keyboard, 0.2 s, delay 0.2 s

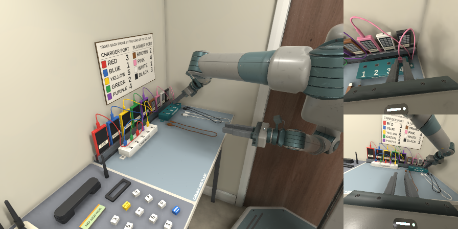R 239 456 735, -86 9 50, 50 -1 87, 26. L 18 511 1174, -64 69 32, 44 0 90, 14. Base. Camera 569, -1 46 89, 100 1 0

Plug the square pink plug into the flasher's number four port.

L> d1 j1 x13
